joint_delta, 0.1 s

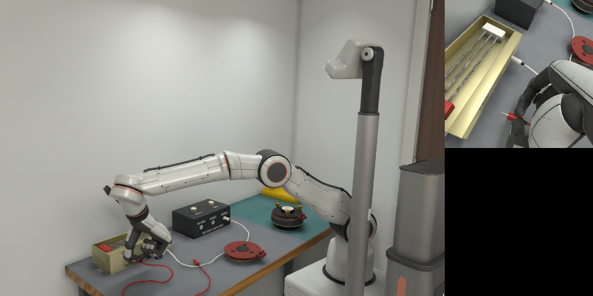R joints -67 49 52 -60 116 115, 425 588 898, 18 26 -95, 15 -96 -23, 0, tips 25 52 155, 28 77 157, 9 64 90, -14 61 80, -31 59 73. Torso joints 415. Camera -605 1065 1489, 77 -60 -20, -62 -79 1

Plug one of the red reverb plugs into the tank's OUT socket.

R516534454497509471501t502520489i502481488m500500500r500499500l500501499
